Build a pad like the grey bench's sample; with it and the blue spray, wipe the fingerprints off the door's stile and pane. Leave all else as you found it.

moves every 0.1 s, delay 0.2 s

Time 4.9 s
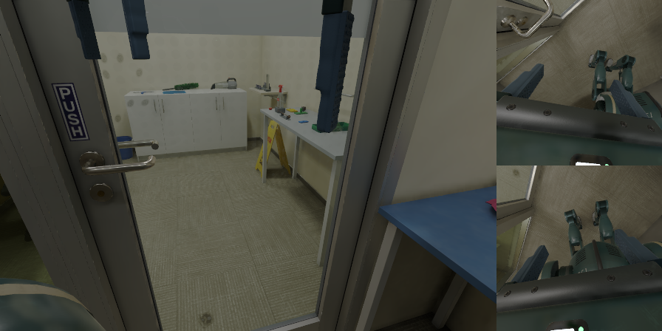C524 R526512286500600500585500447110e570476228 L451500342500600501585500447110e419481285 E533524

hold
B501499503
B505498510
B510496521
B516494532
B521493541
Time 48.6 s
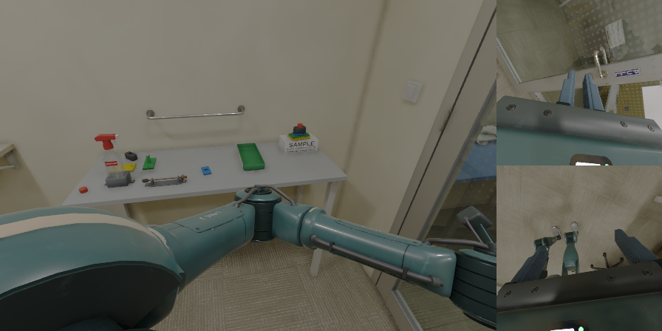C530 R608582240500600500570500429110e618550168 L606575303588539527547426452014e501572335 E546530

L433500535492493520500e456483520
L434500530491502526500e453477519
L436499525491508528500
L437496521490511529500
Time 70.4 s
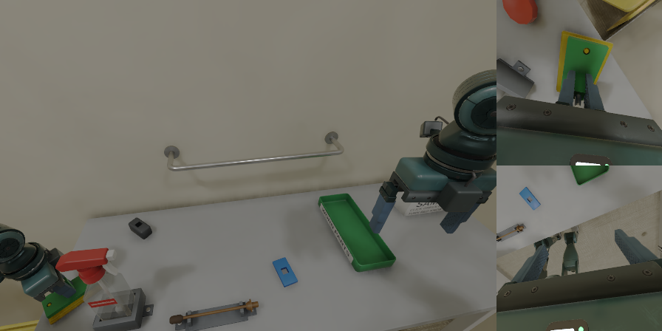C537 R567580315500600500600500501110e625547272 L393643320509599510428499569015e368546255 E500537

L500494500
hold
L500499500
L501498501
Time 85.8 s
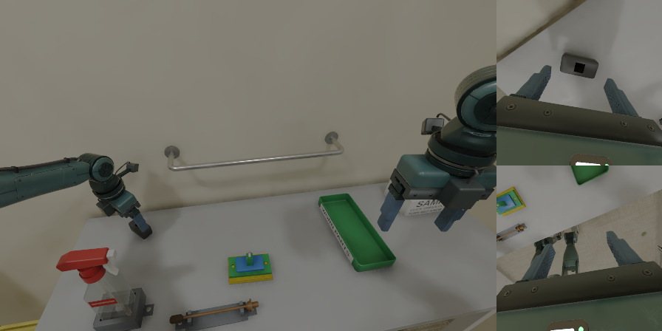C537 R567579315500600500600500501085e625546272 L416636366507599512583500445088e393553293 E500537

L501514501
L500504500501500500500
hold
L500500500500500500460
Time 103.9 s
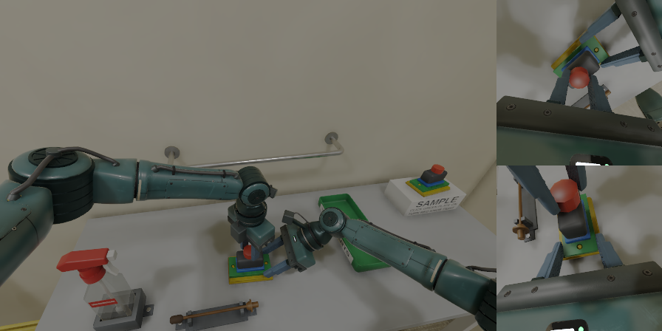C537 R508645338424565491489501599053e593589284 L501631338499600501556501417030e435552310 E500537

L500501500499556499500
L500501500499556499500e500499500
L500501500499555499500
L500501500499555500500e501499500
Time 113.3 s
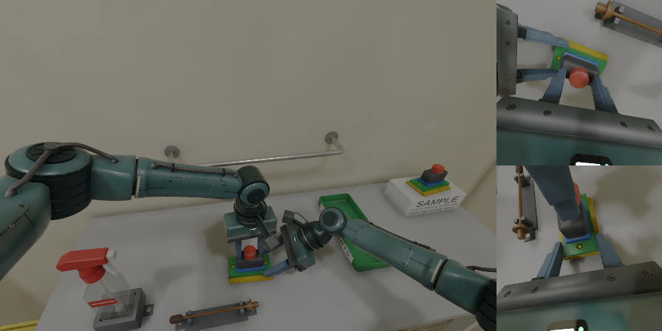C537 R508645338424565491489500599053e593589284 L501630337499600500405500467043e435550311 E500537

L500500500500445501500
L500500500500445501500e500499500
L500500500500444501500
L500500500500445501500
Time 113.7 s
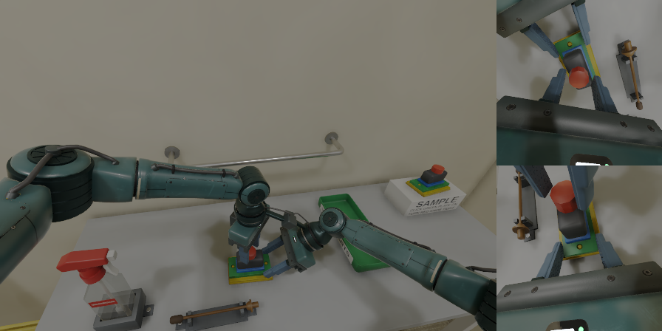C537 R508645338424565491489500599053e593589284 L501631337499600500461500408043e435551311 E500537

L500500500500444501500e500500500
L500500500501444501500
L500500500501444501500
L500500500500445500500e499501500
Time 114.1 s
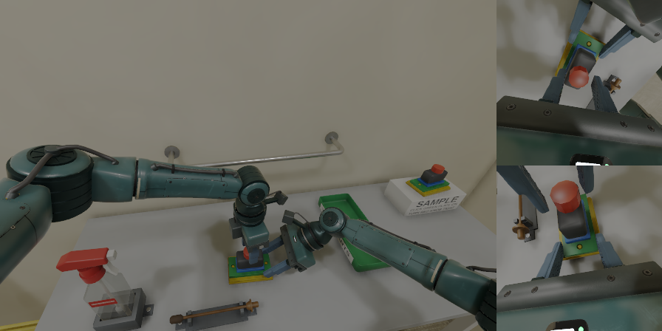C537 R508645338424565491489500599053e593589284 L501630337499600500543500409043e435551310 E500537

L500500500500445500500
L500500500500445501500
L500500500500444501500e501501500
L500500500500444501500
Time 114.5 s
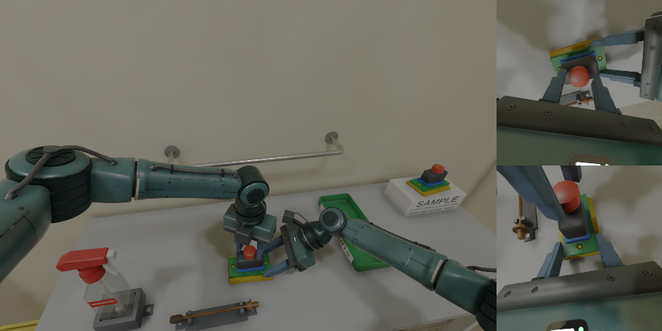C537 R508645338424565491489500599053e593589284 L501630337500600500596500471043e434552310 E500537

L500500500500445500500
L500501499500445500500e499501500
L500500500500445501500
L501499500500444501500
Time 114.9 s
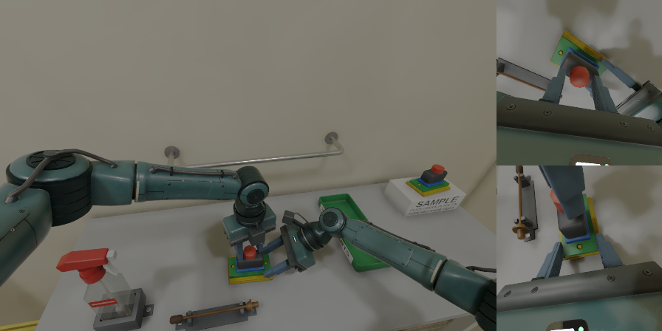C537 R508645338424565491489500599053e593589284 L501631337500600500586500551043e434553310 E500537

L500500500500448501500
L499500500500468500500
hold
L500500500500499500500
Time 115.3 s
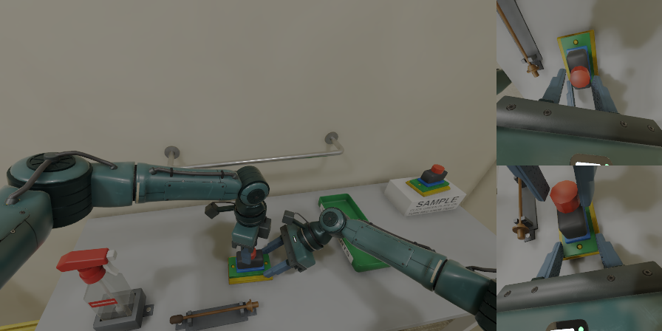C537 R508645338424565491489500599053e593589284 L501631337500600500525500597043e434554310 E500537

L500500500500500500460
L500500500500500500460
L500500500500500500460
L500500500500500500467
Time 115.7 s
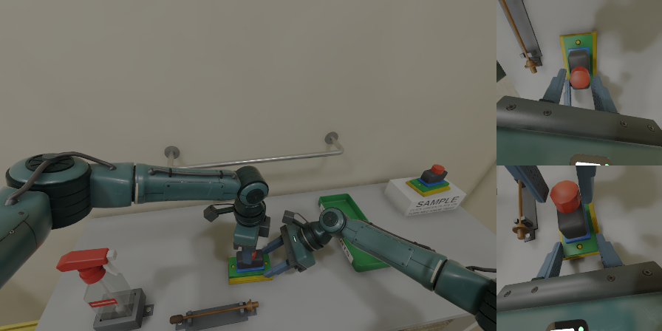C537 R508645338424565491489500599053e593589284 L501631337500600500521500598038e433554310 E500537

hold
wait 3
L500500499500524500500e502495501
L500500499500547500500
L500500500500555499500
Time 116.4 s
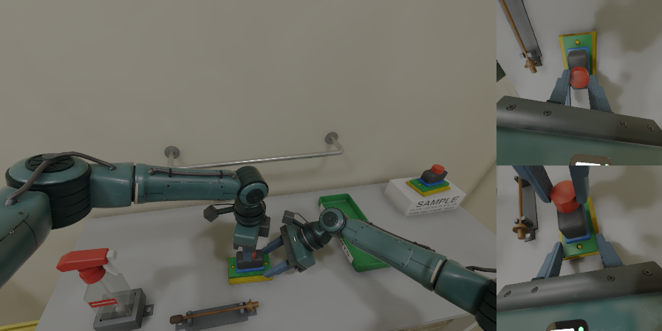C537 R508645338424565491488500599053e593589284 L501631337500600500521500598030e433554310 E500537

L500500500500555499500e502499501
L501500500500556499500
L501500500500556499500e502496501
L500500499500555498500
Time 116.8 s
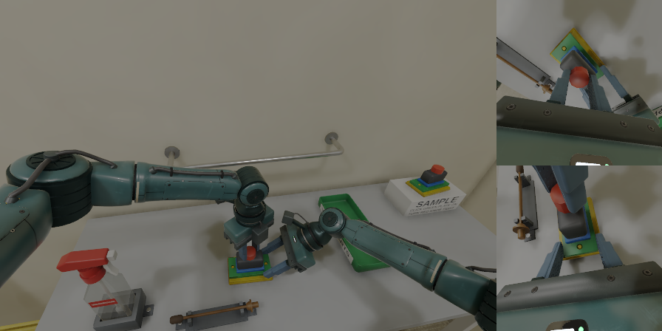C537 R508645338424565491488500599053e593589284 L501631337500600500583500556030e434553310 E500537

L500500499500555498500
L500500499499556498500e499499500
L501501499499556498500
L501501499499555498500
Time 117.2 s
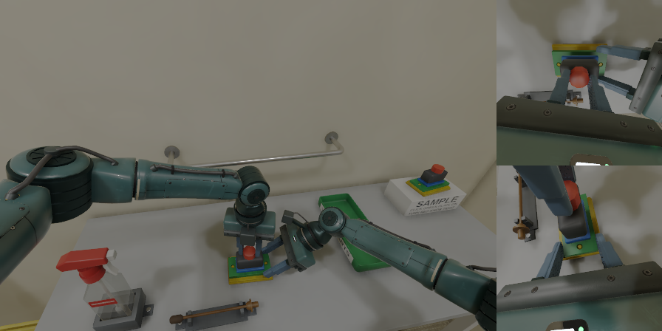C537 R508645338425565491488500599053e593589284 L501630337499600501597501476030e434552310 E500537

L500501499499556498500e498499500
L500500499498556498500
L500500499498555499500
L500501499498555499500e501501500
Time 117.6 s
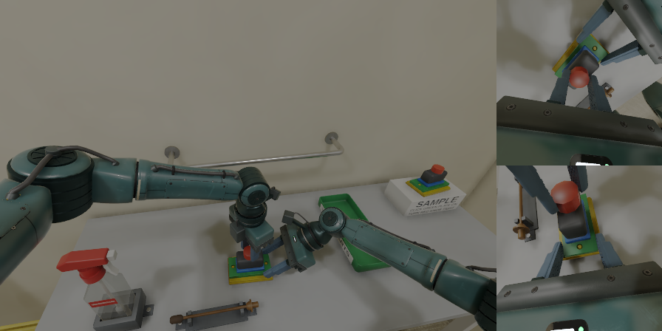C537 R508645338424565491488501599053e593589284 L501631338499600502547502412030e435551311 E500537

L500501499499556499500
L500501499499556500500
L500501499499556500500e503498501
L500501500499555500500
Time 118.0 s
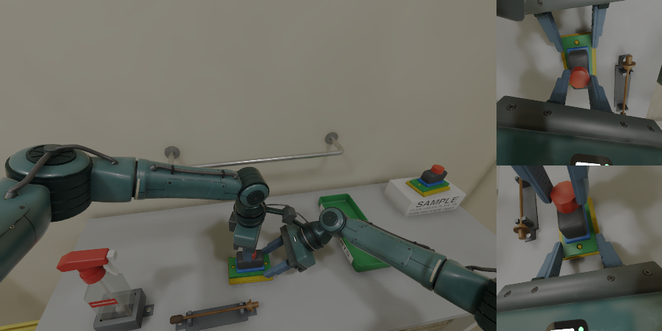C537 R508645338424565491488501599053e593589284 L501631337500600502466501406030e434551311 E500537

L500500500499555500500
L500500500499556500500e502499500
L499501500499556500500
L500501499500556500500
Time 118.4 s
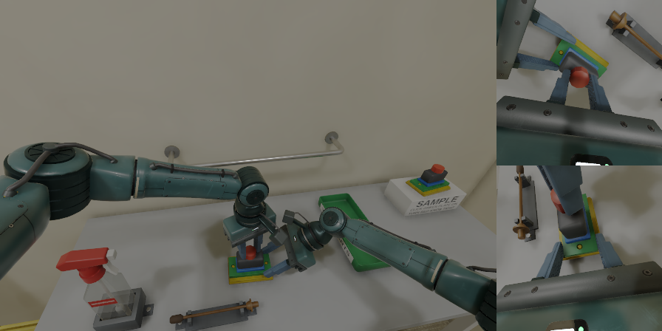C537 R508645338424564491489500599053e593589284 L501630337500600501407501462030e434551311 E500537

L500500499500552500500e500499500
L500500500500532500500
L500500500500511500500
hold
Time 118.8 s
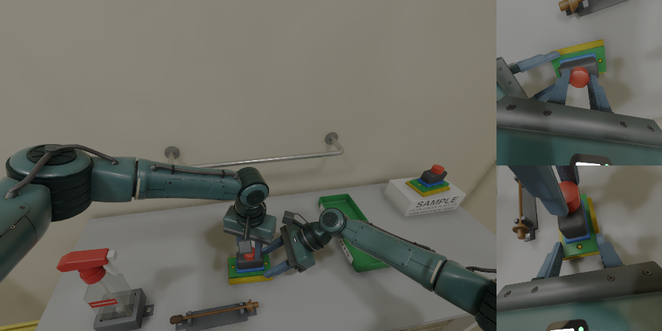C537 R508645338424565491488500599053e593589284 L501631337500600501409500542030e435551311 E500537

hold
hold
L500499499500500500513
hold
hold
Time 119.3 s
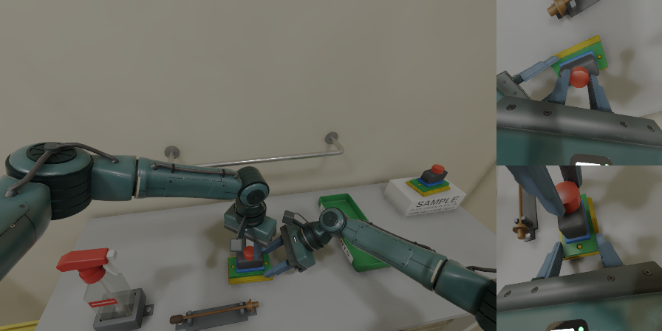C537 R508645338424565491488500599053e593589284 L501631337500600501414500551030e435550311 E500537

hold
L500500501500496500500
L500500501500477500500
L500500500500456501500e501499500
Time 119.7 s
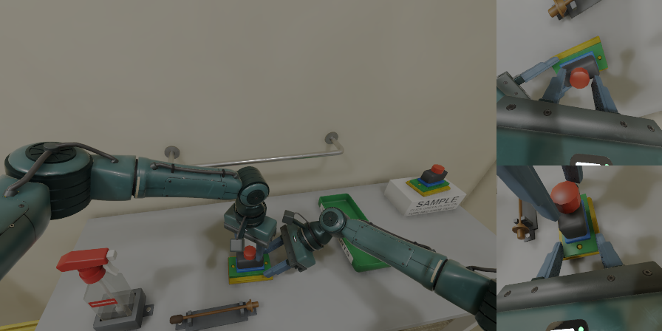C537 R508645338424565491489500599053e593589284 L501631337500600500413500550043e435550311 E500537

L500500500500446501500
L500500500500445501500
L499501500500445501500e500501500
L500500500500445501500
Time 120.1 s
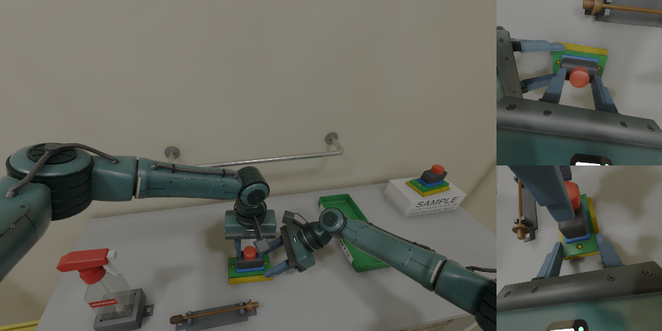C537 R508645338424565491489500599053e593589284 L501631337500600500401500488043e435551311 E500537

L500499500500444501500
L500500500500444501500e500499500
L500500500500445501500
L500500499500445501500
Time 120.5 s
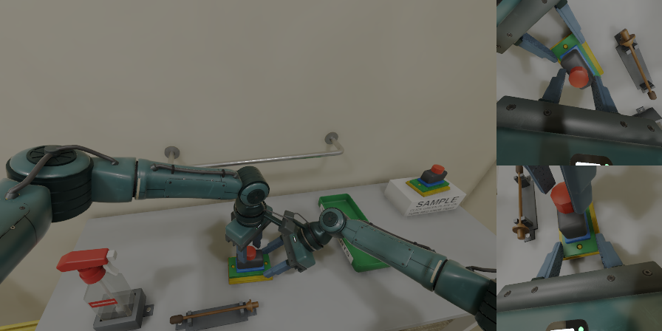C537 R508645338424565491489500599053e593589284 L501631337499600500443500418043e434551310 E500537

L500500499500445501500e500501500
L500500500500445501500
L500500500500445501500
L500500500500444501500e500499500
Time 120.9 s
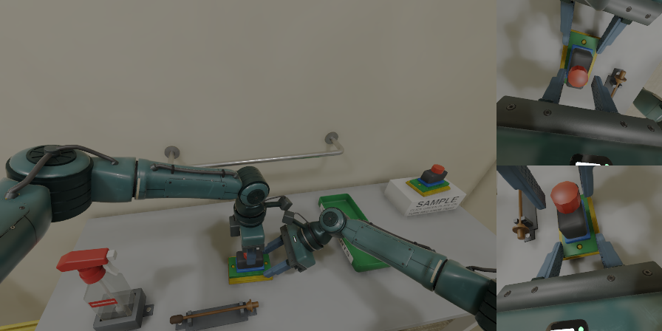C537 R508645338424565491489500599053e593589284 L501631337499600500522500402043e434551310 E500537

L500500500501444501500
L500500500501445501500
L500500500500445500500
L500500500500444500500e499501500
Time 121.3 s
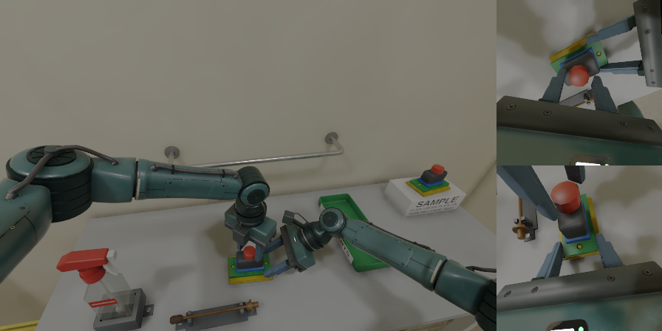C537 R508645338424565491489500599053e593589284 L501631337499600500587501452043e434552310 E500537

L500501500500444501500
L501500500500445501500
L500500500500445500500e499500500
L499500500500445500500
